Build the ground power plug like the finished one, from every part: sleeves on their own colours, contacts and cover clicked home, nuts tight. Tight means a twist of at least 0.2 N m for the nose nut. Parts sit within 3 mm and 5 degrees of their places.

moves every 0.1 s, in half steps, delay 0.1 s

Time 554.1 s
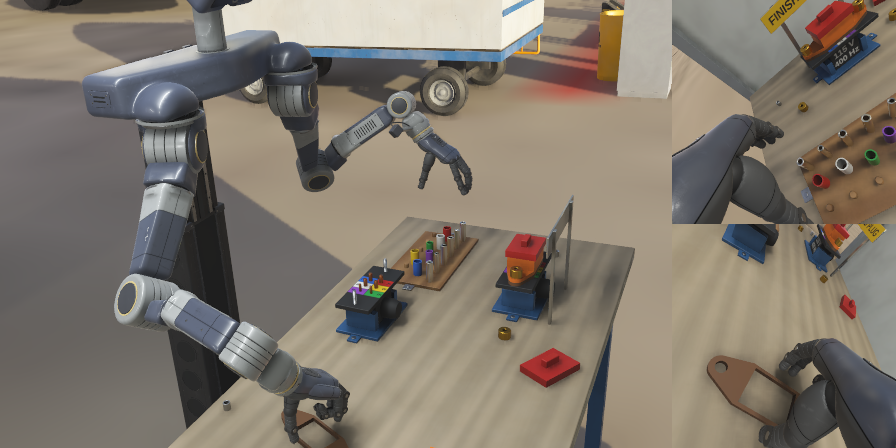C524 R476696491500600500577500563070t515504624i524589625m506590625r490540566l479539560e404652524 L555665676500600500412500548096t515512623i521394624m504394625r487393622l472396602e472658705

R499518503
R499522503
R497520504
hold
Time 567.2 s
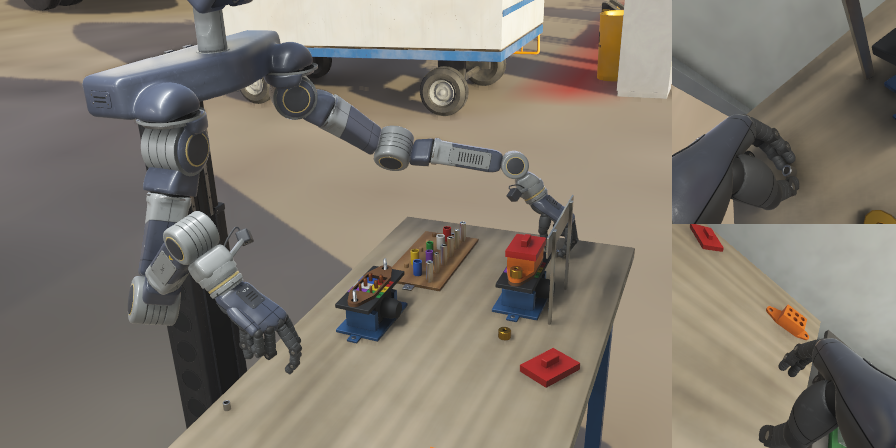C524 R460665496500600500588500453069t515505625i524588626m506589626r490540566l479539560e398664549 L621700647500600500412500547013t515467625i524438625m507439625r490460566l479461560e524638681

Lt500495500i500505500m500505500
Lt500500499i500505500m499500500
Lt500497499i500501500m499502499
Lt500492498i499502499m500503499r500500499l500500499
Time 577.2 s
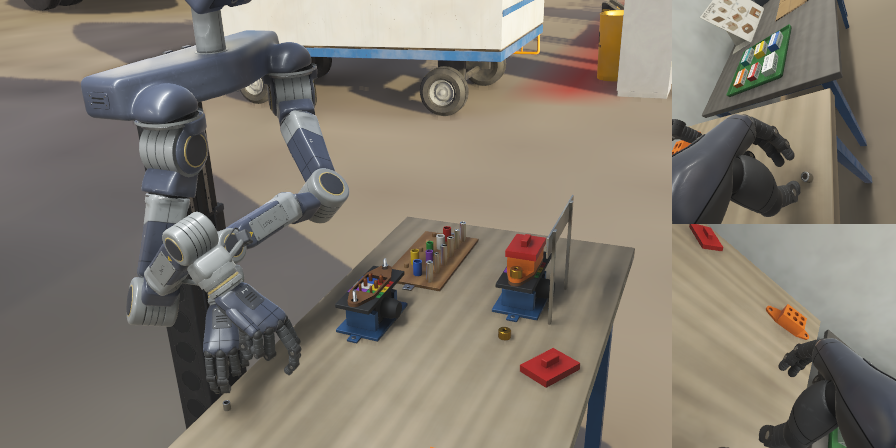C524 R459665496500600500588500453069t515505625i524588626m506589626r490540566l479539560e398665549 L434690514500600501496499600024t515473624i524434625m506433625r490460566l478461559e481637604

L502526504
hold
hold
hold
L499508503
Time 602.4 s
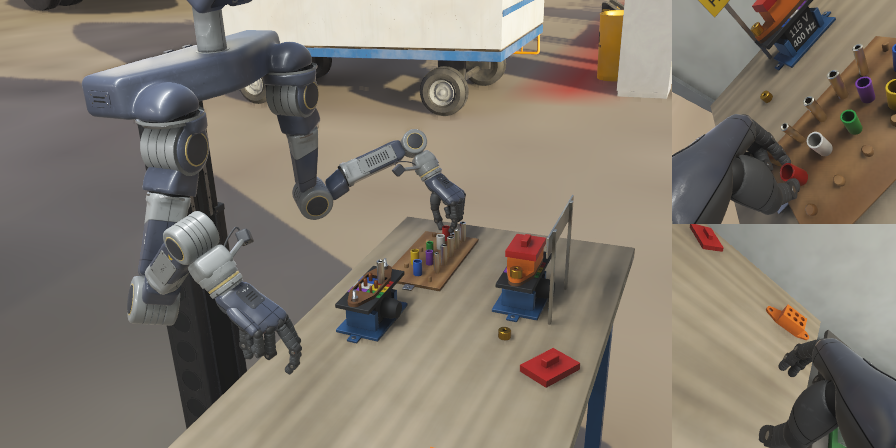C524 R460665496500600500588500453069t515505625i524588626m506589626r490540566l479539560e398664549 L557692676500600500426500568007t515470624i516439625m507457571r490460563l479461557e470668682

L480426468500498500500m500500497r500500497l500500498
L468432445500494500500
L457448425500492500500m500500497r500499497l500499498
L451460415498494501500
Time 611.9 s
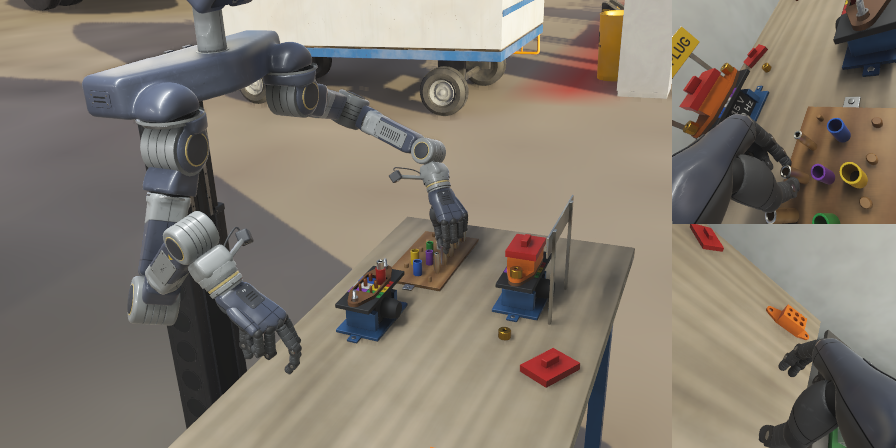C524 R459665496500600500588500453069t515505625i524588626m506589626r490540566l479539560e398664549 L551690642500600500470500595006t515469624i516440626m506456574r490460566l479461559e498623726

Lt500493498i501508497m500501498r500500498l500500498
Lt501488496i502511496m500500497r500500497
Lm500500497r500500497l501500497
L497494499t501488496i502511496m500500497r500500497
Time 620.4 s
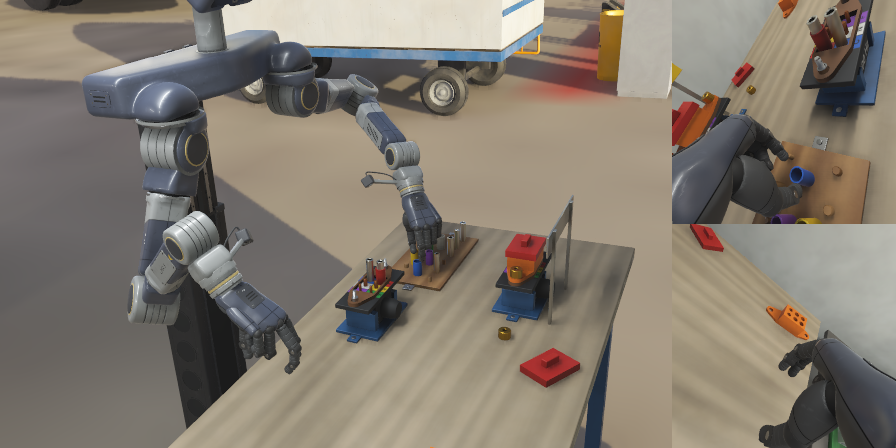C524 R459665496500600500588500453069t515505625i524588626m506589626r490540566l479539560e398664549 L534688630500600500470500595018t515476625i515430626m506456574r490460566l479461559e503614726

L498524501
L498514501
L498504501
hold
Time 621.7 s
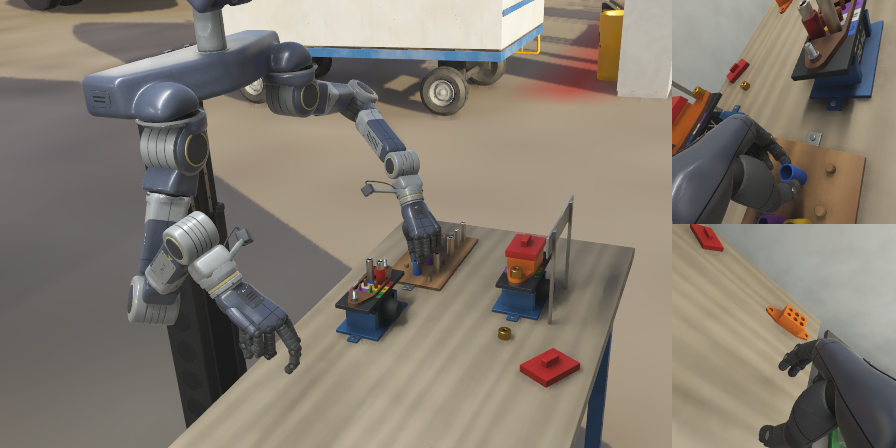C524 R459665496500600500588500453069t515505625i524588626m506589626r490540566l479539560e398664549 L533693630500600500470500595008t515471624i516439626m506456574r490460566l479461559e503617725

L498494501m500500497r500500497l501500497
L496474497i502512496m500500497r500500497e506482503
L492454493t501488497m500500497l501499498
L478442476m500500497r500500497l500500498
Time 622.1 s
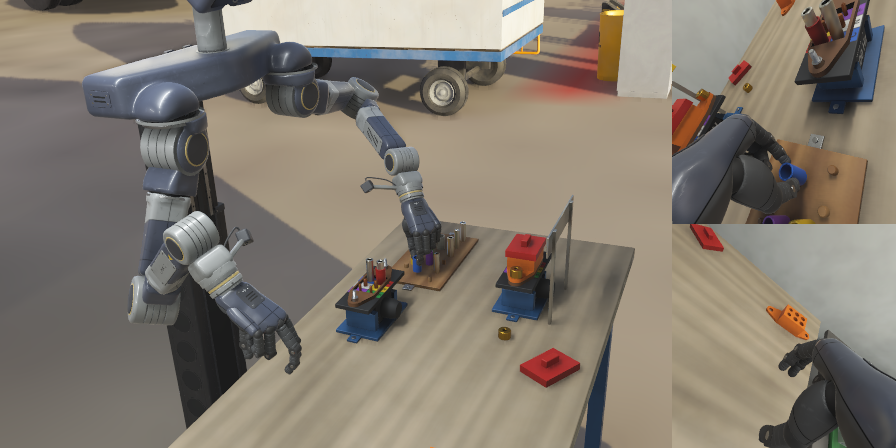C524 R459665496500600500588500453069t515505625i524588626m506589626r490540566l479539560e398664549 L533689630500600500470500595007t515469624i516439626m506456570r490460562l479461556e503615726

L464436456
L455438442m500500497r500499497l500500498
L450442436
L450442436m500500497r500499498l500499498
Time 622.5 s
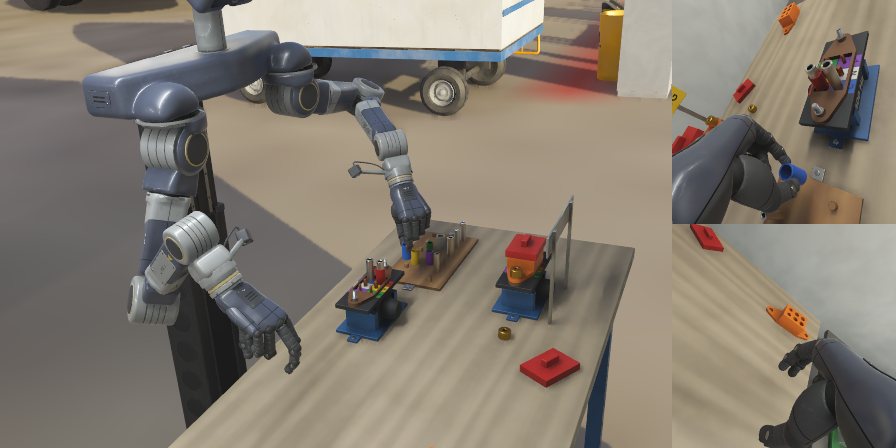C524 R459665496500600500588500453069t515505625i524588626m506589626r490540566l479539560e398664549 L525676620500600500470500595007t515469624i516439626m507456566r490459559l479461553e508615723

L450442436e560512442
L448444437m500499498r500499498e566506428
L448444437m500499498l500499499e568502415
L450444436e566498403
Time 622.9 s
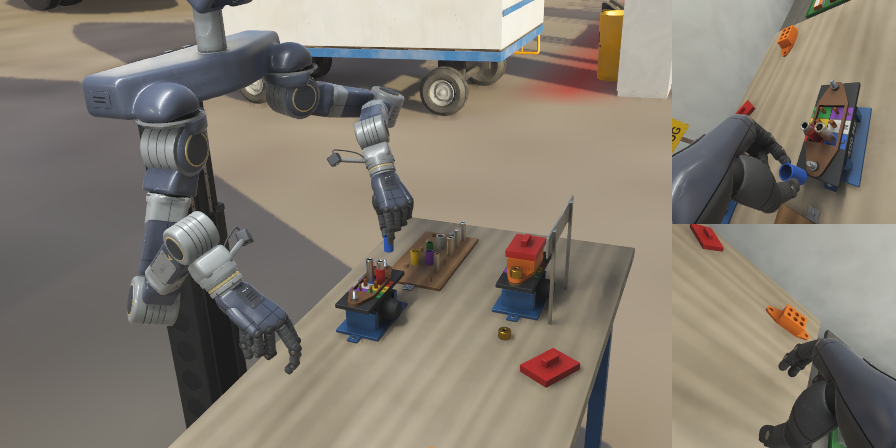C524 R459665496500600500588500453069t515505625i524588626m506589626r490540566l479539560e398665549 L514663605500600500470500595007t515469624i516439626m507455564r490458557l478460552e520618710

L451450440r499499499l500499499e558492398
L461482453
L475514470
L487524489
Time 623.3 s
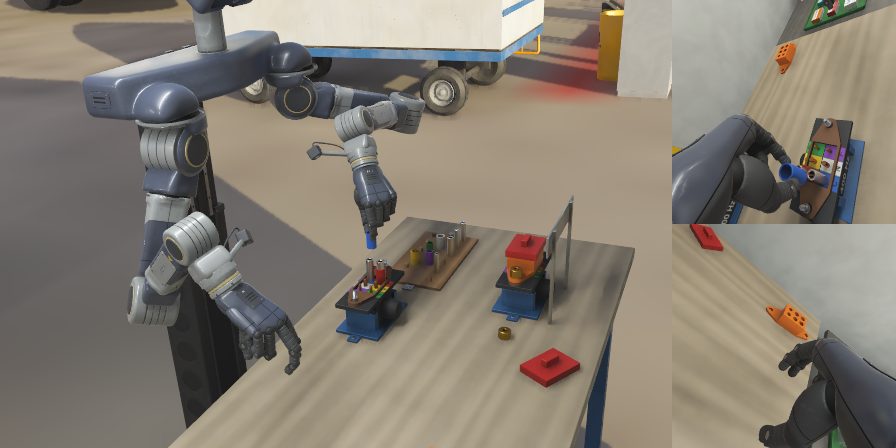C524 R459665496500600500588500453069t515505625i524588626m506589626r490540566l479539560e398665549 L505657593500600500470500595008t515469624i516439626m507455563r490457556l478458551e532618690

L496522500
hold
L499504503
hold
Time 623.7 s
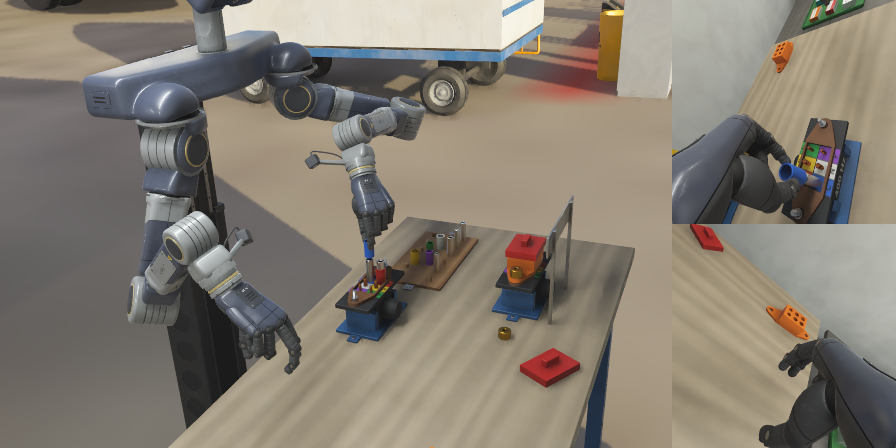C524 R459665496500600500588500453069t515505625i524588626m506589626r490540566l479539560e398665549 L504660593500600500470500595008t515469624i516439626m507455563r490457556l478458551e532621687

hold
L496500502
L495504503
L496506502
L498506501
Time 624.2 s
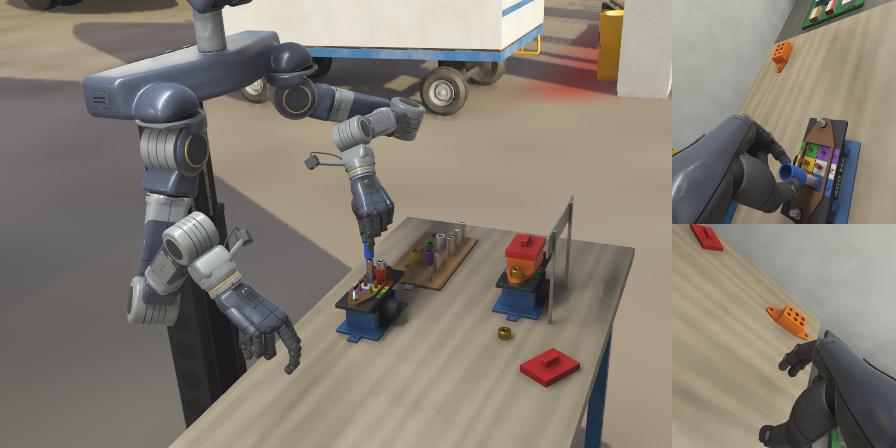C524 R459665496500600500588500453069t515505625i524588626m506589626r490540566l479539560e398665549 L504661593500600500470500595008t515469624i516439626m507455563r490457556l478458551e532621688

L499508503
L499508503
hold
hold
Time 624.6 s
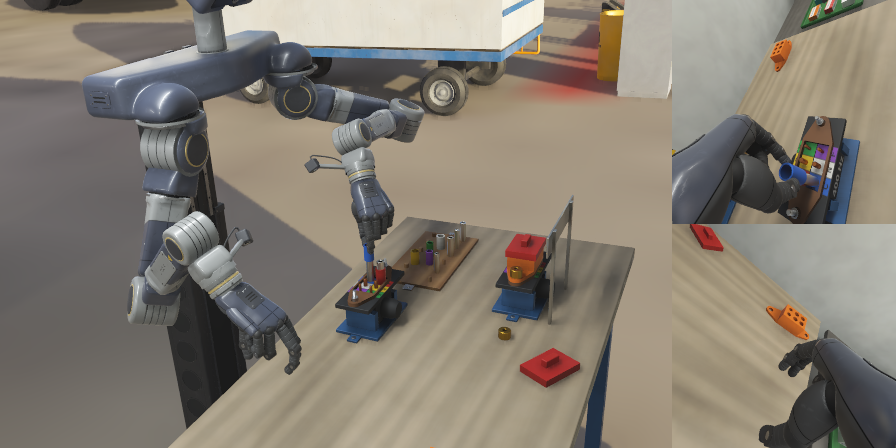C524 R459665496500600500588500453069t515505625i524588626m506589626r490540566l479539560e398665549 L504663593500600500470500595007t515469624i516439626m507455563r490457556l478458551e531622688

L498500501
hold
L498502501
L498516501
L498530501
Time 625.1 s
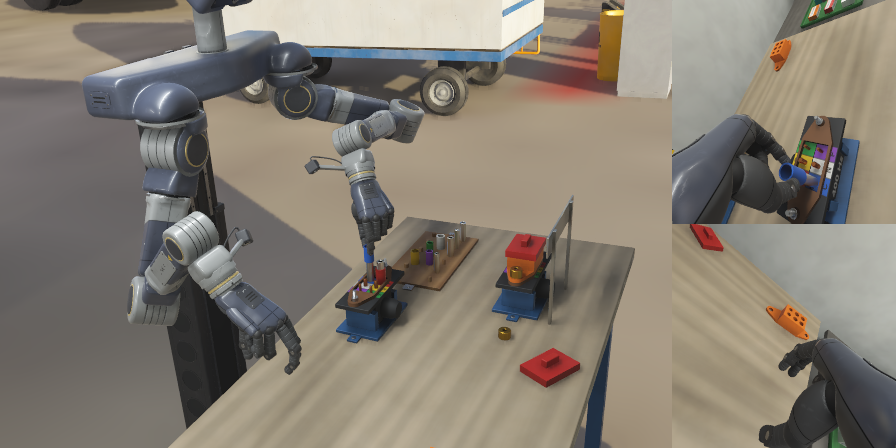C524 R459665496500600500588500453069t515505625i524588626m506589626r490540566l479539560e398665549 L504664593500600500470500595007t515469624i516439626m507455563r490457556l478458551e531622688

L499538503
L499538503e490512507
L498526501
L500514500
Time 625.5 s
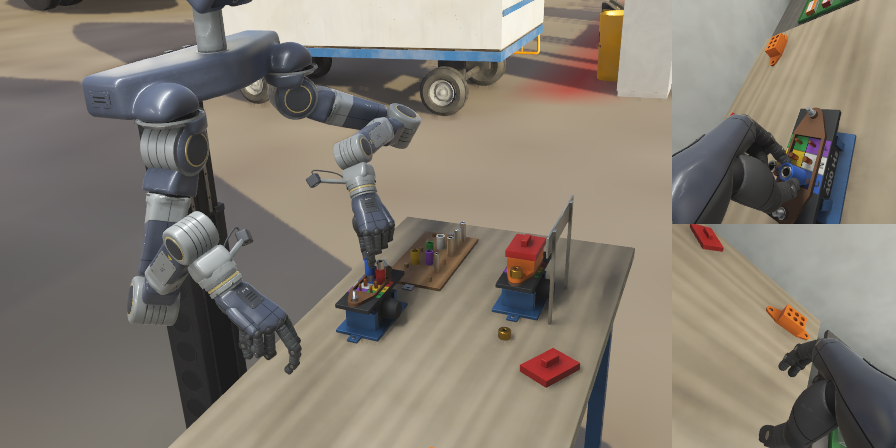C524 R459665496500600500588500453069t515505625i524588626m506589626r490540566l479539560e398665549 L504672593500600500470500595007t515469624i516439626m507455563r490457556l478458551e529626690

L499510503
L498510501
L498506501
hold
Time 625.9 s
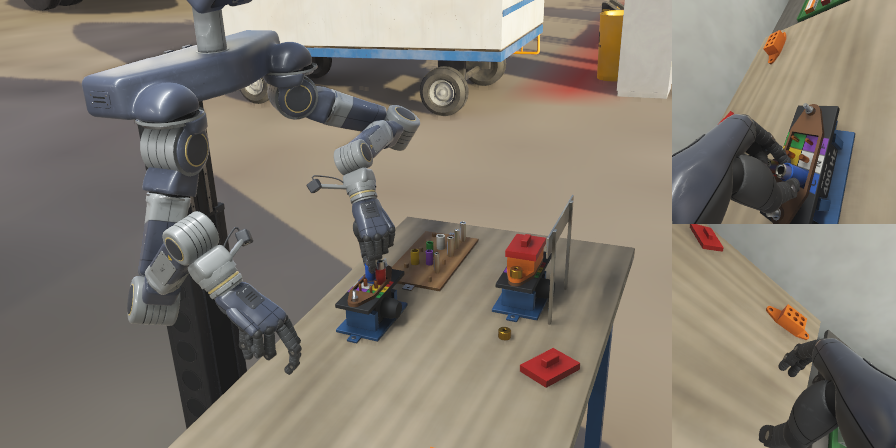C524 R459665496500600500588500453069t515505625i524588626m506589626r490540566l479539560e398664549 L504674592500600500470500595008t515469624i516439626m507455563r490457556l478458551e528627690

hold
L498500501t501491498i501509498
L498502501t500497499i500503499
L498504501t500501500i500499500
Lt500502500i500498500
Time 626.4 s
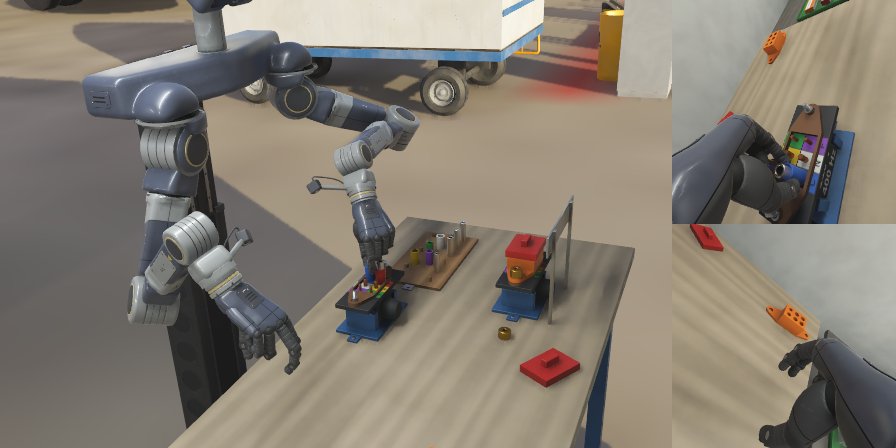C524 R459665496500600500588500453069t515505625i524588626m506589626r490540566l479539560e398664549 L504675592500600500470500595009t515470624i515438626m507455563r490457556l478458551e528627690

Lt500503500i500497500
L499492503t500504500i500496500
L499470503t500503500i500496500m500501505r500500503l501501504
L500448504t500501500m500501506r500501503l500501503
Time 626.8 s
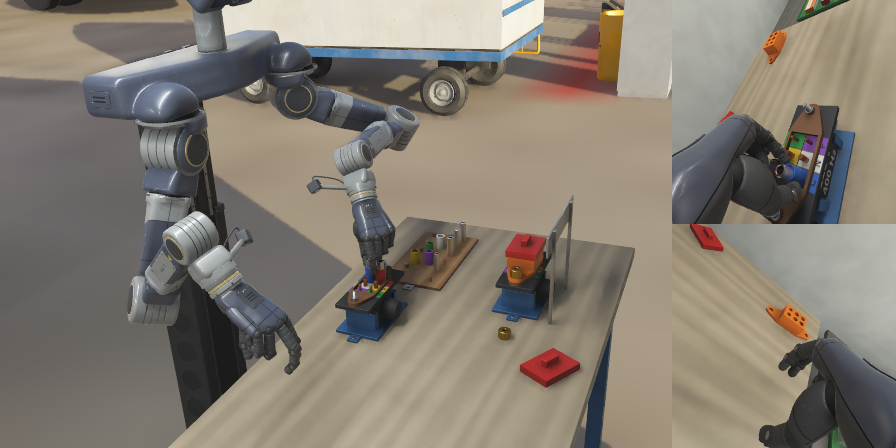C524 R459665496500600500588500453069t515505625i524588626m506589626r490540566l479539560e398664549 L504674593500600500470500595015t515474624i515434626m507455563r490457556l478458551e528627690

L509434516500496500500m500500506r500502507l501502506
L522434529500490500500m500502504r500501503l500500503e506460524
L542462552500480500500m500501504r500500502l500500503e485470560
L557494571500474500500m500501503r500500502l500500502e457488589
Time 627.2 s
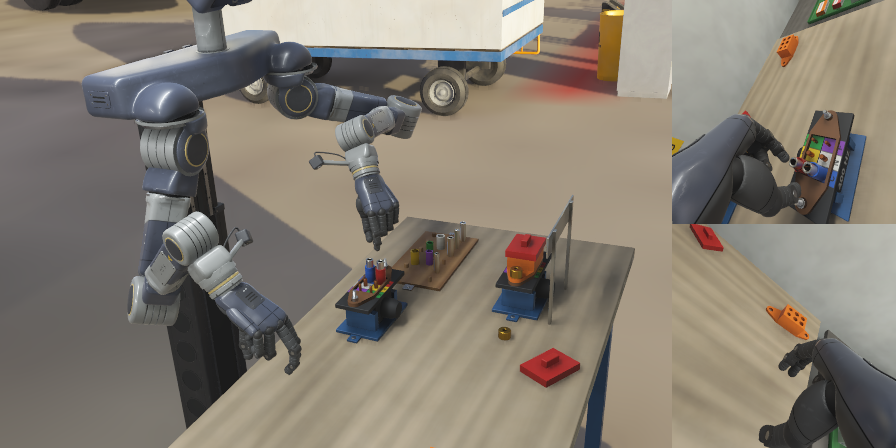C524 R459665496500600500588500453069t515505625i524588626m506589626r490540566l479539560e398664549 L508660597501600500465500594015t515475624i515432626m507457570r490459562l478460557e530621692

L565512581500472500500e439496597
L567516582500470500500m499500502r500500502e432494592
L568518579500470500500r500500502l501500501e429494579
L567518577500470500500m500499501e430492568
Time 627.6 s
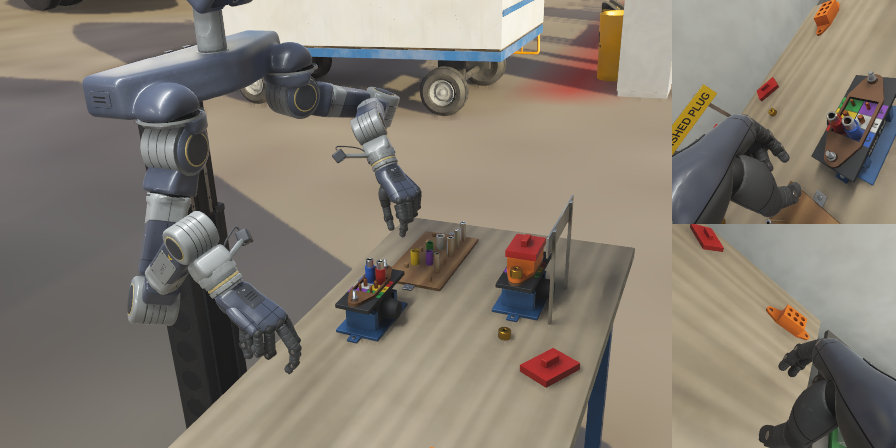C524 R459665496500600500588500453069t515505625i524588626m506589626r490540566l479539560e398665549 L523663614500600500445500583015t515475624i515432626m506458573r490459564l478460558e517619713

L567518577500470500500m500499501e433492557
L565518578500472500500r500501501l500501501e438490545
L565518578502472499500
L566518580502470499500r500500501
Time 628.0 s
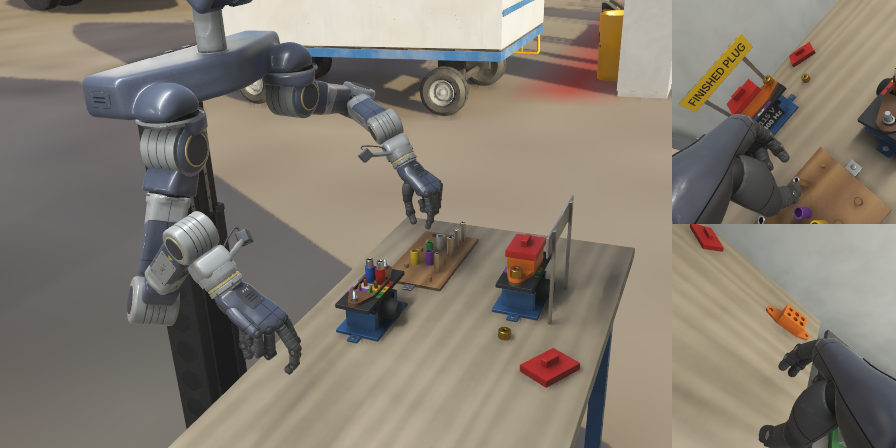C524 R459665496500600500588500453069t515505625i524588626m506589626r490540566l479539560e398665549 L538667632500600500428500569015t515475624i515432626m506457574r490460566l478461560e502617726

L565518578500470500500
L563522575499472498500e465502515
L551538561499476498500e475512504
L537554543500484500500
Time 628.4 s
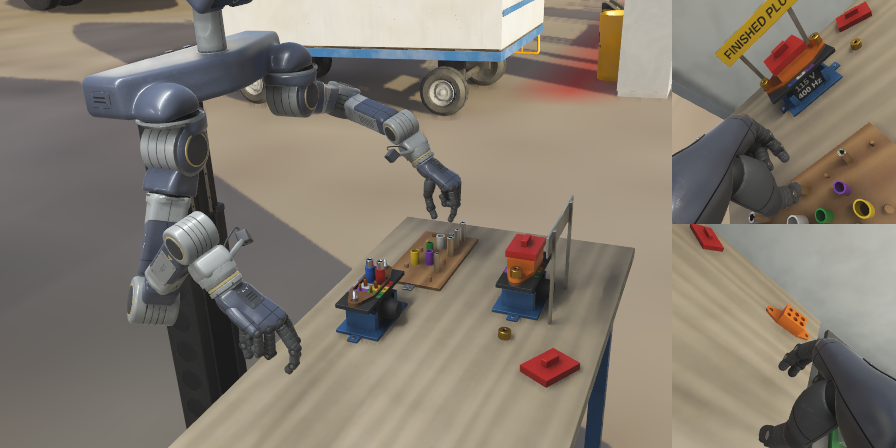C524 R459665496500600500588500453069t515505625i524588626m506589626r490540566l479539560e398665549 L552672648500600499414501551015t515475624i515432626m506457574r490460566l478461560e492617731

L520552523502492499500
L505542509502496499500
L498522501
L497506499
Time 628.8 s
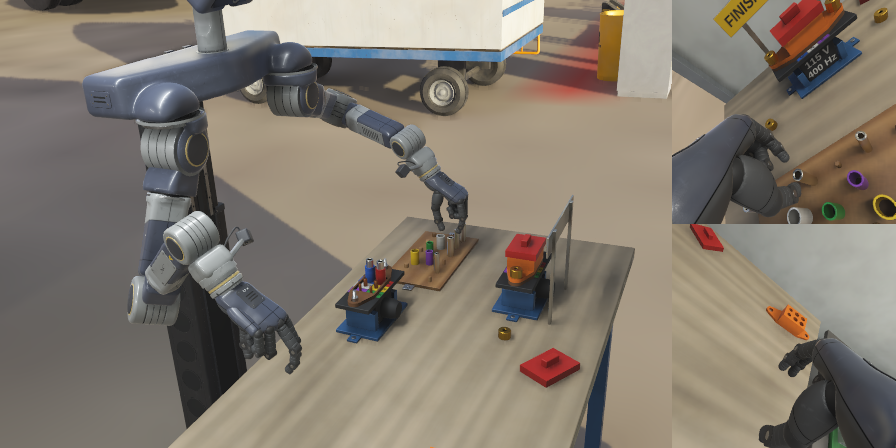C524 R460665496500600500588500453069t515505625i524588626m506589626r490540566l479539560e398665549 L556683653500600500411500546015t515475624i515432626m506457574r490460566l478461560e489622730

hold
hold
L498510501
L500524500
L497530499
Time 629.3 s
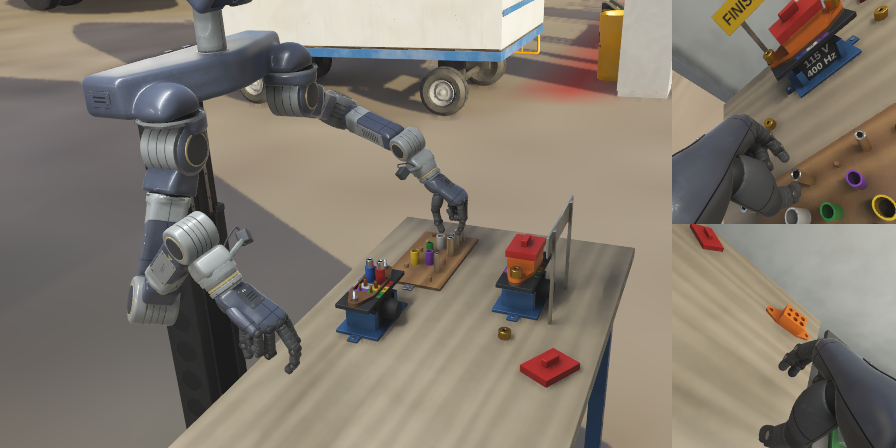C524 R459665496500600500588500453069t515505625i524588626m506589626r490540566l479539560e398665549 L556684653500600500411500546015t515475624i515432626m506457574r490460566l478461560e489624730

L497526499499502498500
L498514501
L498504501500500500500
hold
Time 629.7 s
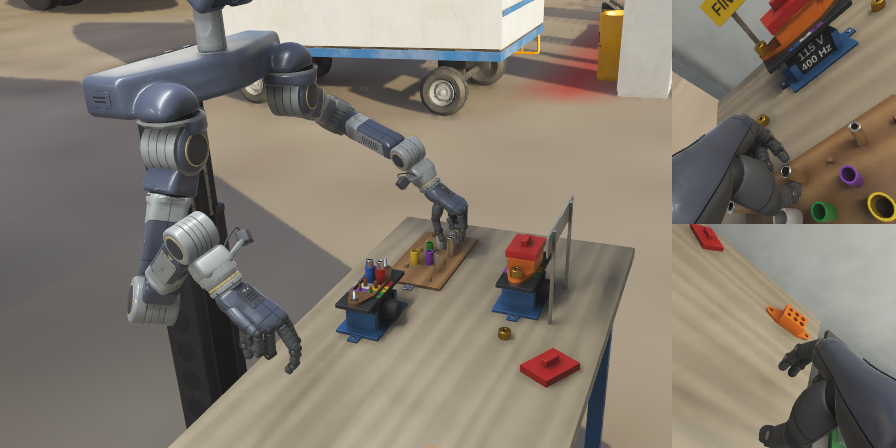C524 R460665496500600500588500453069t515505625i524588626m506589626r490540566l479539560e398665549 L556690653501600500412501547015t515475624i515432626m506457574r490460566l478461560e488627729

hold
Lt500495500i500506500
hold
Lt500495500i500507500
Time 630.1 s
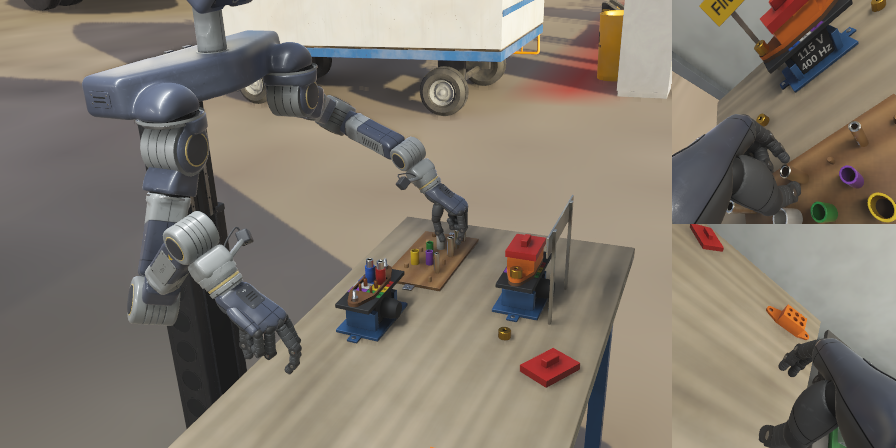C524 R459665496500600500588500453069t515505625i524588626m506589626r490540566l479539560e398665549 L556690652500600500412501547011t515472625i515435626m506457574r490460566l478461560e488627729

Lt500495500i500507500
Lt500495500i500507500
Lt500499500i500503499
Lt500495498i501507497m500500499r500500499l501499499
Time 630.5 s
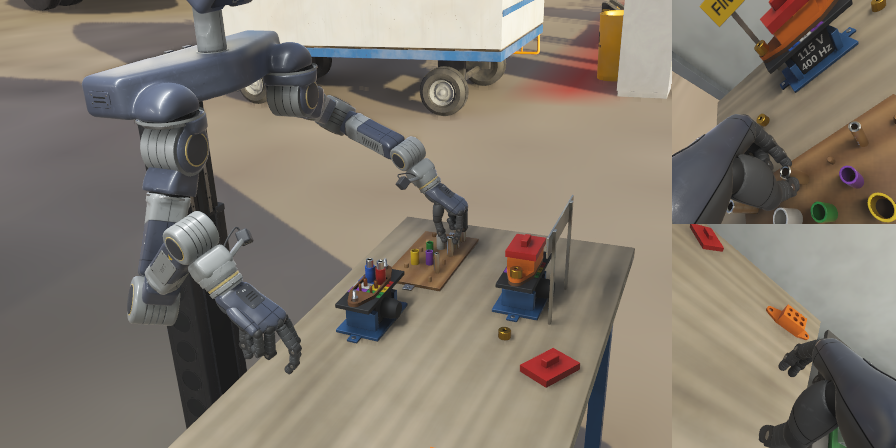C524 R459665496500600500588500453069t515505625i524588626m506589626r490540566l479539560e398665549 L556690652500600500412501547005t515468625i515441627m506457574r490460566l478461560e488627729

Lt501491497i502511496m500500497r500500497l501500497
L498496501t501487496i502512496l501500497
L498474501m500500497r500500497l501500497
L496448497t501489497i501509497m500500497r500500497l501499497
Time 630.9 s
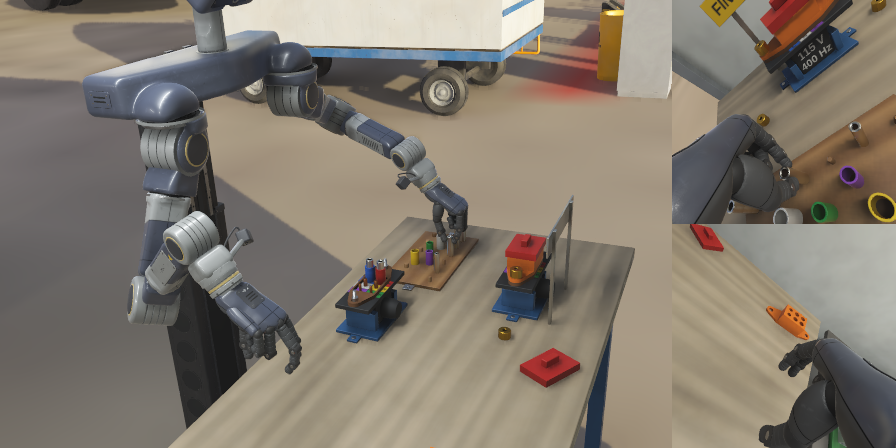C524 R460665496500600500588500453069t515505625i524588626m506589626r490540566l479539560e398665549 L556689653500600500412500547003t515468624i516443625m506456572r490460564l479461557e488627729

L486430487t501493498i501506498m500500497r500500497e516464509
L476424472t501494498i501505498m500500497r500500497l500500498
L464436451t501493498i501507498m500500497r500499498l500499498
L452454433t501491498i501508498m500500497r500499498
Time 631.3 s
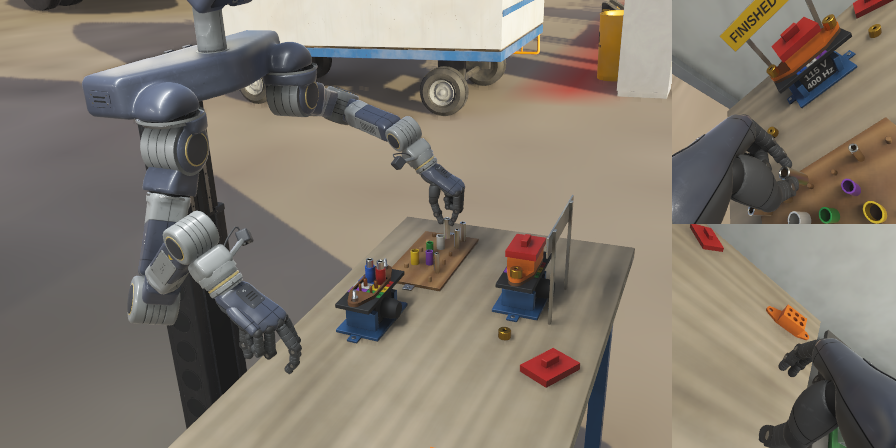C524 R459665496500600500588500453069t515505625i524588626m506589626r490540566l479539560e398664549 L553674648501600500412501547003t515468624i516442625m506456568r490460560l479460554e491620730

L443462424i501509497m500500497r500499498l500499498e556516465
L441466421t502489497i502511496m500500497r500499498e566516455
L441468421t502488497i502512496m500499498e575518441
L442468422t502488496i502511496m500499498r500499498l500499499e581518427
